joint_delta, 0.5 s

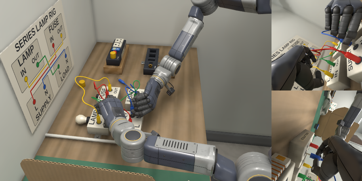R joints 29 74 -127 76 -110 -23 112, 582 8 75, 87 32 -37, -35 94 1, 2, tips 18 34 106, 19 56 108, 7 45 63, -10 43 56, -22 42 51. L joints 27 39 -45 56 106 -47 -111, 660 66 104, 60 -42 -67, -13 79 -61, 15, tips 17 -26 106, 18 -68 108, 6 -43 74, -10 -40 66, -21 -39 59. Torso joints 585. Base. Camera 467 650 698, 11 -77 -63, -99 -13 -1

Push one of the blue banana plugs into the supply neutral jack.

R497494497493498495499498t501509496i502490494m500500500r500499500l501499501 L500500500500500500500501t500500500m500500500r500500500l500500500 B500500500
